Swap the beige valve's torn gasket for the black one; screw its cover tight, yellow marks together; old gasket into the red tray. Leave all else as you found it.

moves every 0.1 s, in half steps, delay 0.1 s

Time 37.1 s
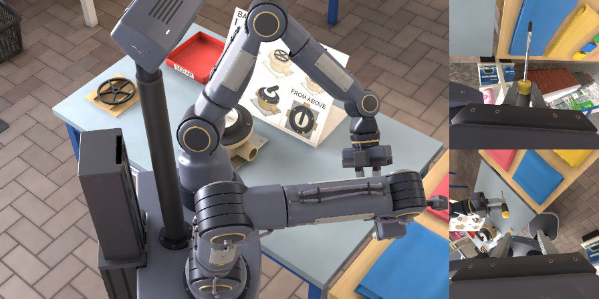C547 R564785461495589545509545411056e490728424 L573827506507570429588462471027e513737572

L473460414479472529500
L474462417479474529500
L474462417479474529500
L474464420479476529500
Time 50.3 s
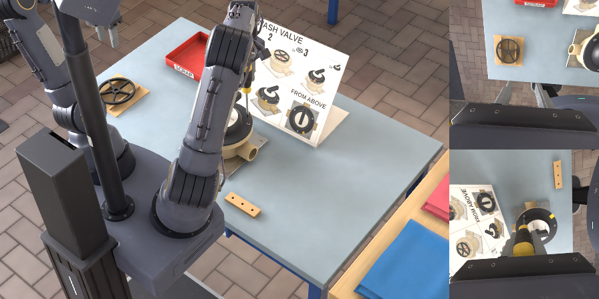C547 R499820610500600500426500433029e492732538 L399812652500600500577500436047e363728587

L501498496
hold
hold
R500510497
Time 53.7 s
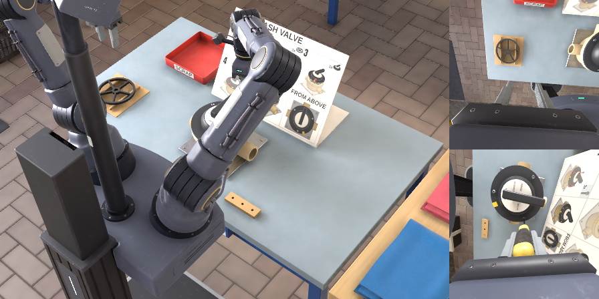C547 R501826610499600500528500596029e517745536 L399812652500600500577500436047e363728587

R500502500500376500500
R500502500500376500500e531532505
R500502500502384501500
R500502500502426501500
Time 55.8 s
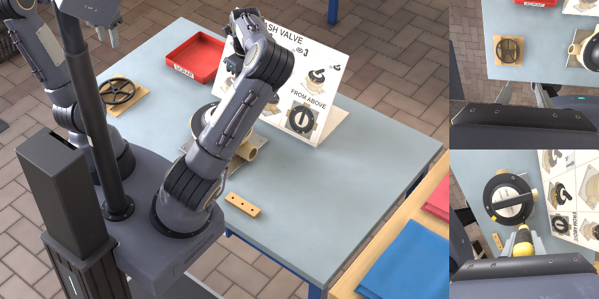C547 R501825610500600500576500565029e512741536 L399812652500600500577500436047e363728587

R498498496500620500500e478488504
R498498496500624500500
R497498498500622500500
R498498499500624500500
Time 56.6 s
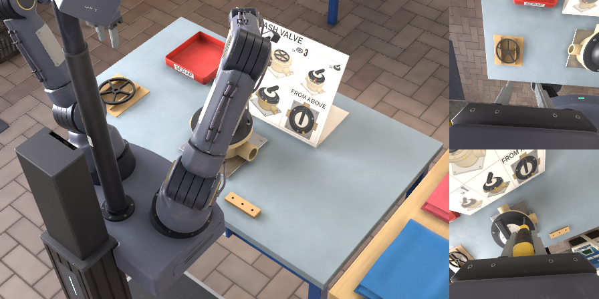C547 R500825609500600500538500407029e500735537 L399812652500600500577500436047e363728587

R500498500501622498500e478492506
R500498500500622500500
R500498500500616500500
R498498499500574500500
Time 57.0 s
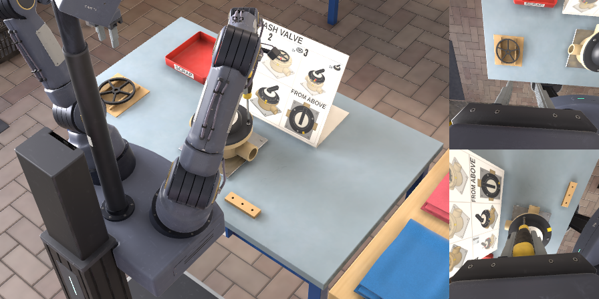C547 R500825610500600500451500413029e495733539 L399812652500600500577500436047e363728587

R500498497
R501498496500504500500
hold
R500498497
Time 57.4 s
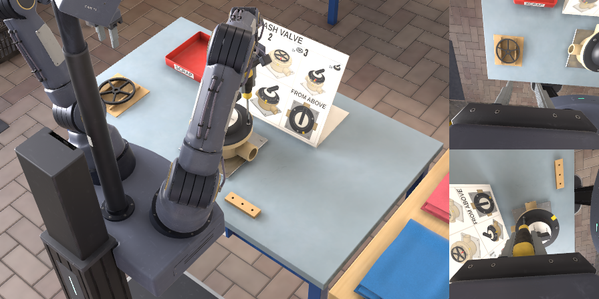C547 R500825610500600500426500433029e493733540 L399812652500600500577500436047e363728587

hold
R500502497
R500506497
R500510497
R500510497500492500500
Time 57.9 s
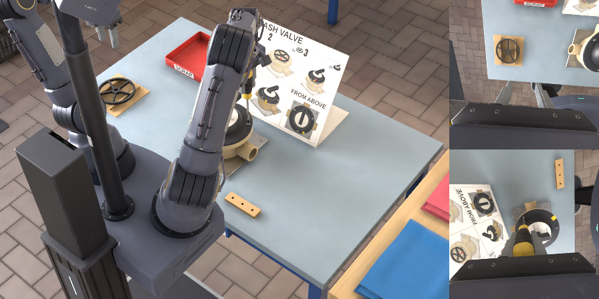C547 R500826610500600499426500433029e493733540 L399812652500600500577500436047e363728587

R500506497500450500500
R498504496500406500500
R499504494500384500500
R502504494502378501500
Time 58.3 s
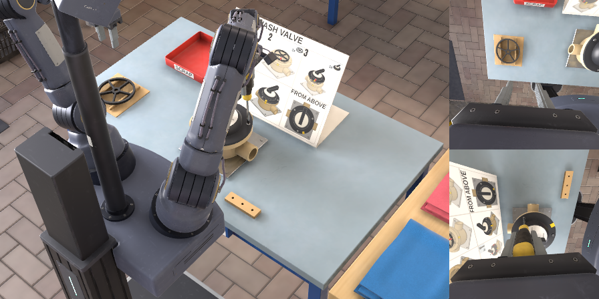C547 R500826610500600499453500412029e495734540 L399812652500600500577500436047e363728587

R502504494499376502500
R502504494500378500500 L500498497
R502504494500378500500
R504504495500378500500e536518494
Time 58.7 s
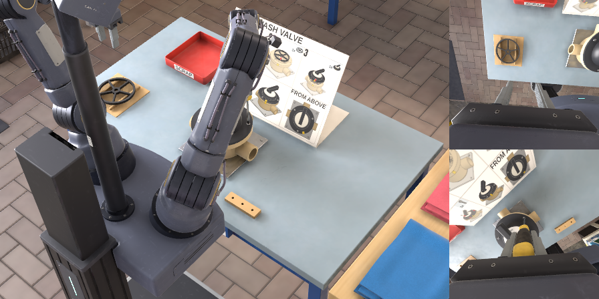C547 R500826610500600500539500408029e501735538 L399812652500600500577500436047e363728587

R502504497500378500500
R502504497500374500500
R502504497500376500500
R504504498501376498500
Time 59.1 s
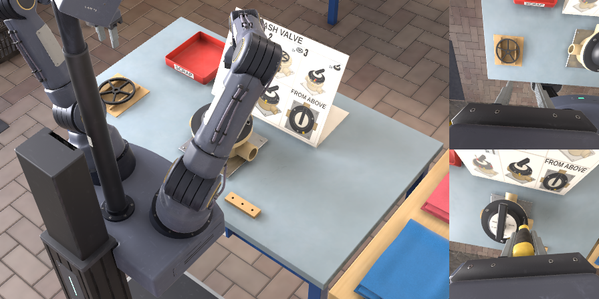C547 R500826609500600500592500462029e507739537 L399812652500600500577500436047e363728587

R504504498501374498500
R504504498500376500500
R503504500500378500500
R503504500501374498500e533524499
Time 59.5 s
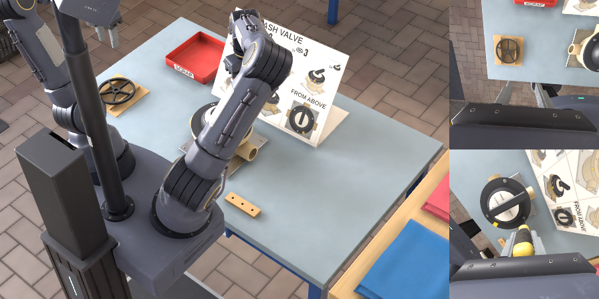C547 R500826609500600500582500557029e513742536 L399812652500600500577500436047e363728587

R501504498503378500500
R502504501502376501500
R502504501500376500500
R500504500501376498500
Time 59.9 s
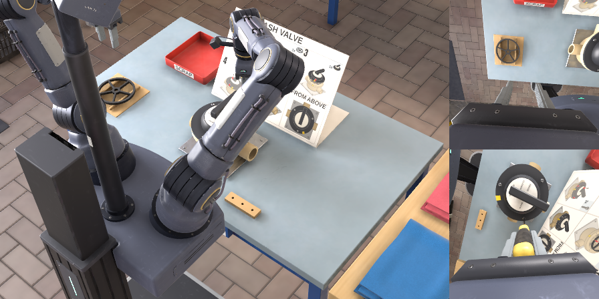C547 R501826610500600500517500599029e519747537 L399812652500600500577500436047e363728587

R498504499503376500500e530530500
R500504500502384501500
R501504498502426501500
R501504498502472501500
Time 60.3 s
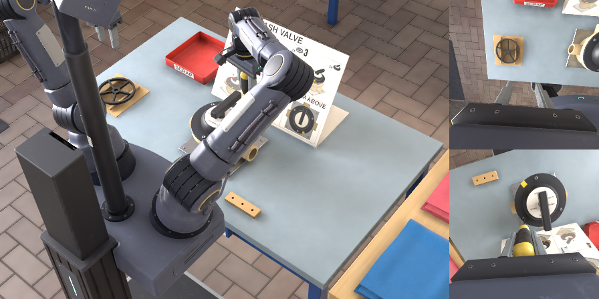C547 R500826610500600499427500568029e524753537 L399812652500600500577500436047e363728587

hold
hold
R498496499
R500488497501508498500
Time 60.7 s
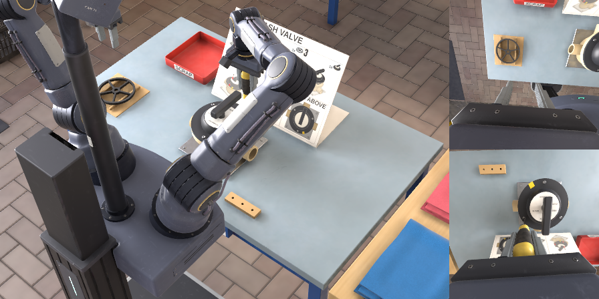C547 R500826610499600499419500559029e525753537 L399812652500600500577500436047e363728587

R500488497501550498500
R500492497500594500500
R501496496500616500500
R501496496500622500500
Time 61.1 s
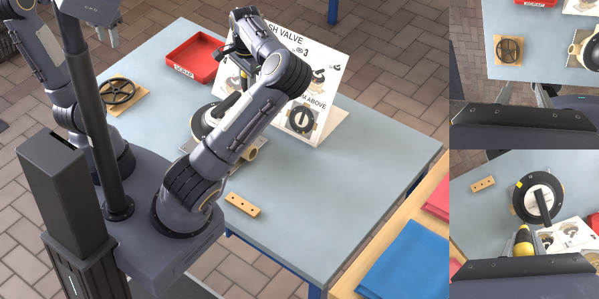C547 R500825610500600500453500588029e522750537 L399812652500600500577500436047e363728587

R501498496500624500500e480478498
R501498496500622500500
R501500496500620500500
R498498496500622500500
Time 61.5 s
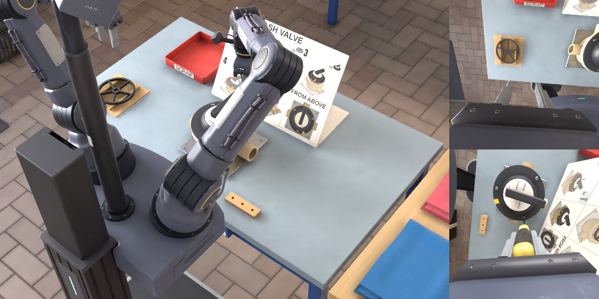C547 R501825610500600500540500592029e517745536 L399812652500600500577500436047e363728587

R498498496500622500500
R498498496500624500500
R498498496500624500500
R497498498500622500500e476488502
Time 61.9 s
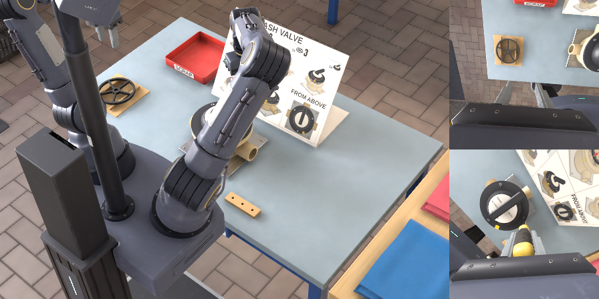C547 R501825609500600500593500536029e511740536 L399812652500600500577500436047e363728587

R497498498500622500500
R498498496500622500500
R498498499500622500500
R498498499500620500500
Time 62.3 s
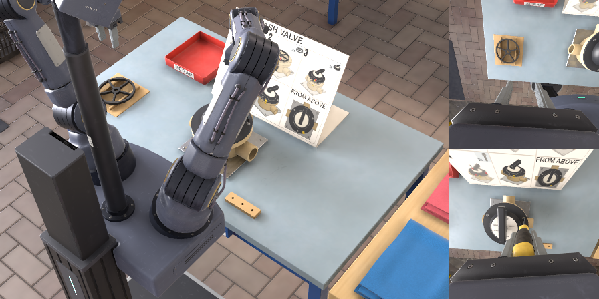C547 R500825609500600500586500449029e505737536 L399812652500600500577500436047e363728587

R498498499500620500500
R498498499500624500500
R500498500500624500500
R500498500500622500500e478492506
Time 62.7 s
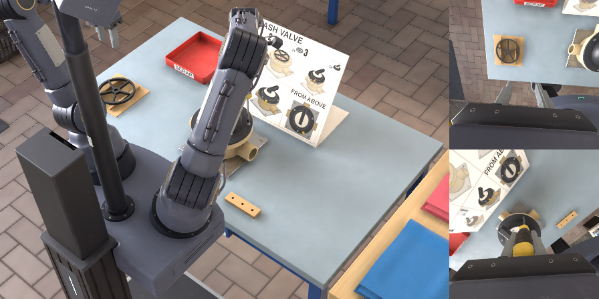C547 R500825610500600500505500400029e499735538 L399812652500600500577500436047e363728587

R500498500501622498500
R500498500501612498500
R498498499500574500500
hold
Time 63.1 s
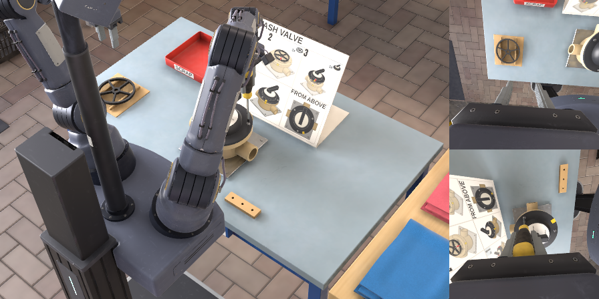C547 R500825610500600500429500430029e493733539 L399812652500600500577500436047e363728587

R500498497500504500500
hold
hold
R501502496
R501506496
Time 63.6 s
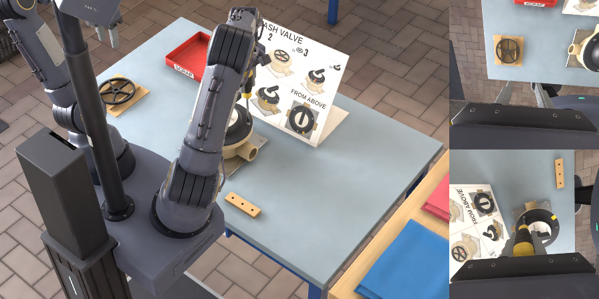C547 R500825610500600500425500433029e493733539 L399812652500600500577500436047e363728587

R501508496
R501510496500492500500
R499506494500450500500
R499506494500404500500
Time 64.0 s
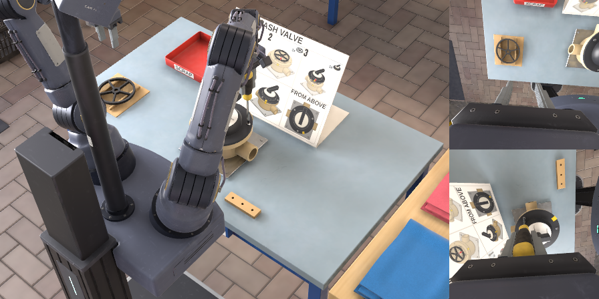C547 R500826610500600500430500429029e493733540 L399812652500600500577500436047e363728587

R501504496500382500500
R501504496499378502500
R502504494500378500500e535514496
R502504494500376500500
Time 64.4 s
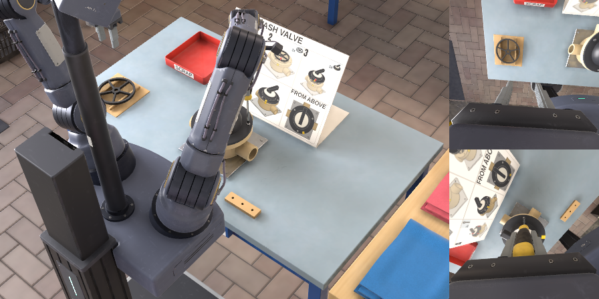C547 R500826610500600500506500400029e498734538 L399812652500600500577500436047e363728587

R502504494500376500500
R502504494498378499500
R502504494498378499500
R504504495500378500500
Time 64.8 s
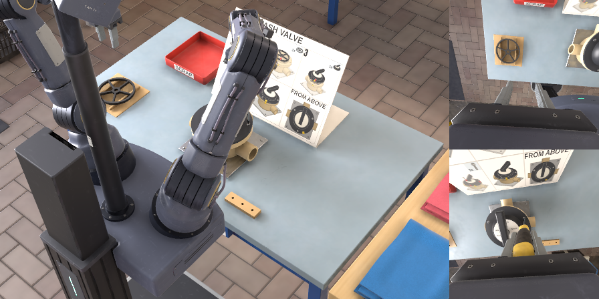C547 R500826609500600500582500442029e504737537 L399812652500600500577500436047e363728587

R504504495500376500500
R502504497498378499500e533522499
R504504498500378497500
R504504498500378500500
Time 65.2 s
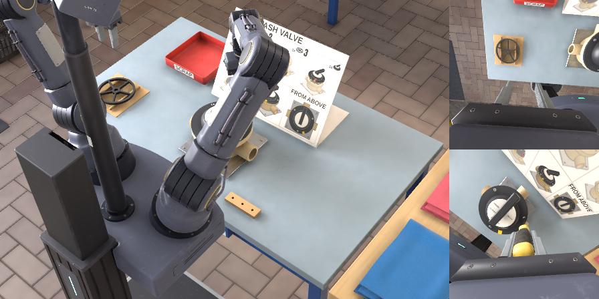C547 R500826609500600500596500528029e510740536 L399812652500600500577500436047e363728587

R504504498500378500500
R501504498501378498500
R501504498501378498500
R500504500500378500500e532528504
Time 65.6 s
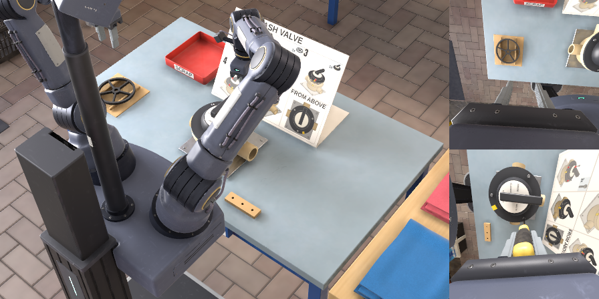C547 R501826609500600500538500593029e516744536 L399812652500600500577500436047e363728587

R500504500500378500500
R500504500500376500500
R501504498500376500500
R501504498500386500500
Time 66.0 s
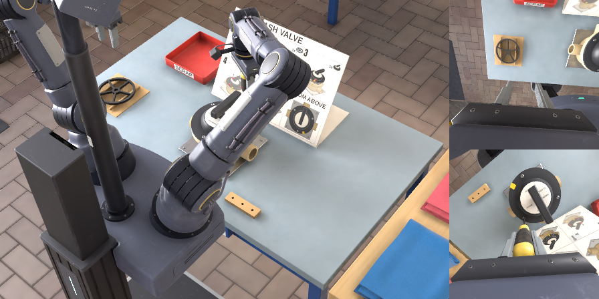C547 R500826610500600500452500588029e522750537 L399812652500600500577500436047e363728587

R500504497500426500500
hold
hold
hold
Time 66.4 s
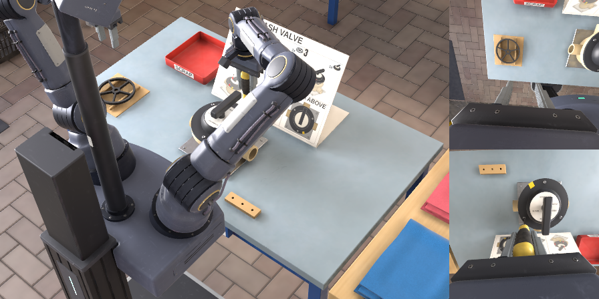C547 R500826610500600500419500559029e525753537 L399812652500600500577500436047e363728587

R501496498
R501488498500508500500
R502488497500548500500e494492495
R501492496500594500500e485482497
R499498494500618500500e478476496
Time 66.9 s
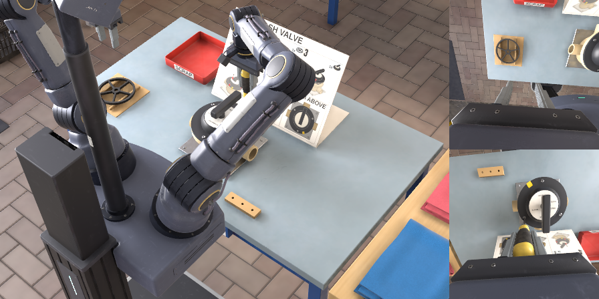C547 R501825610500600500428500570029e524752537 L399812652500600500577500436047e363728587

R501498496501622498500
R500498497500622500500
R500496497500622500500
R501498496500624500500
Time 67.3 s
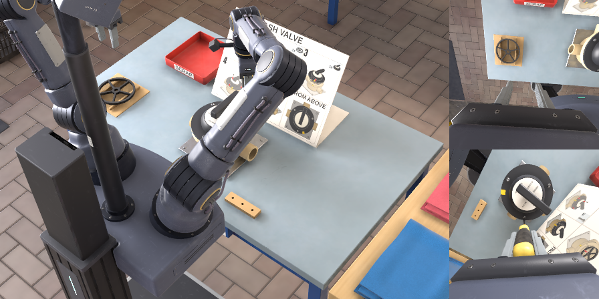C547 R501825610500600500507500600029e519746536 L399812652500600500577500436047e363728587

R499498494500622500500
R498498496500622500500
R498498496500622500500e479484502
R498498496500624500500
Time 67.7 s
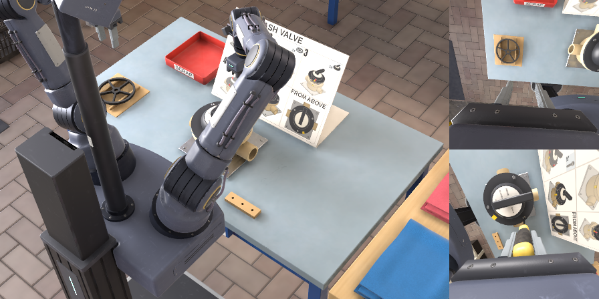C547 R501825609500600500575500566029e512741535 L399812652500600500577500436047e363728587

R498498496500622500500
R497498498500622500500
R497498498500622500500
R498498499500620500500
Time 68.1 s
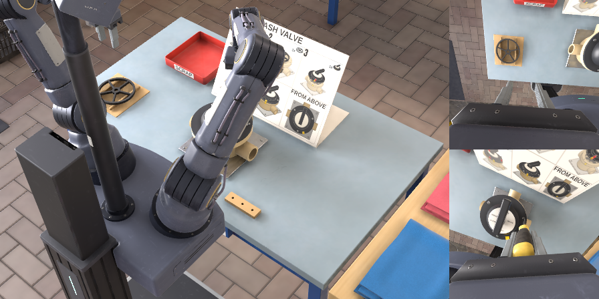C547 R500825609500600500595500470029e507738536 L399812652500600500577500436047e363728587

R498498499500622500500
R498498499500624500500
R498498499501622498500e476492505
R500498500501620498500
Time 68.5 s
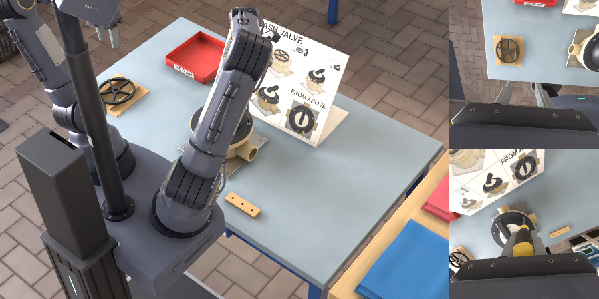C547 R500825609500600500547500412029e501735537 L399812652500600500577500436047e363728587

R500498500500620500500
R500498500500624500500
R498500499500614500500
R500498497500572500500
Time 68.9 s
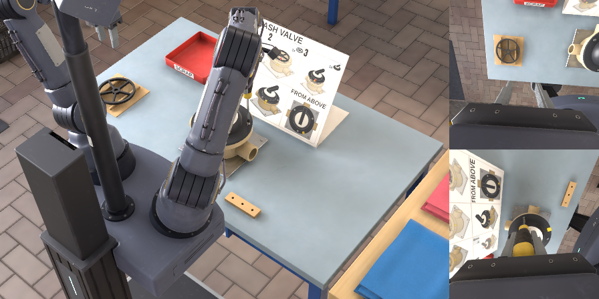C547 R500824610500600500451500413029e495733539 L399812652500600500577500436047e363728587

R500498497500526500500
hold
hold
R501500498
R501504498
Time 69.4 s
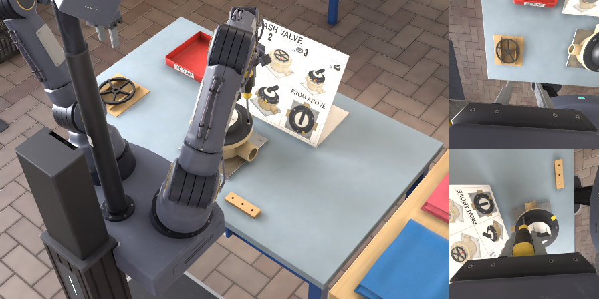C547 R500825610500600499426499433029e493733539 L399812652500600500577500436047e363728587

R501508498
R500510497500492500500
R500506497500450500500
R499504494500406500500
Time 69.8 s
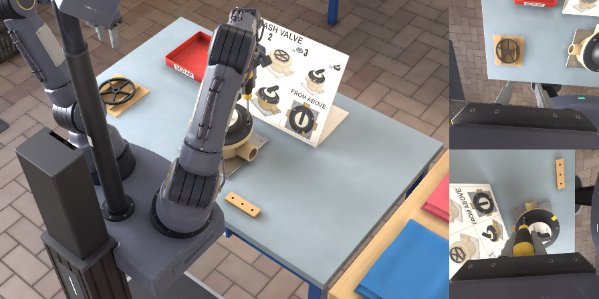C547 R500826610500600500426499433029e493733540 L399812652500600500577500436047e363728587

R499504494500384500500
R502504494500376500500e536512491
R502504494500376500500
R504504495500376500500
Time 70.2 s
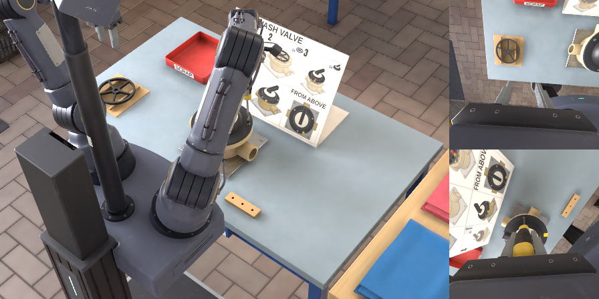C547 R500826610500600500483500401029e499735538 L399812652500600500577500436047e363728587

R504504495500378500500
R504504495500376500500
R504504495501374498500
R504504495501376498500
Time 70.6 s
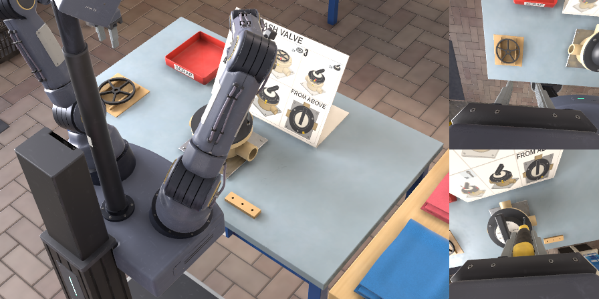C547 R500826609499600500574500433029e505737537 L399812652500600500577500436047e363728587

R502504497501378498500e531520498
R504504498500376497500
R504504498501376498500
R504504498501376498500
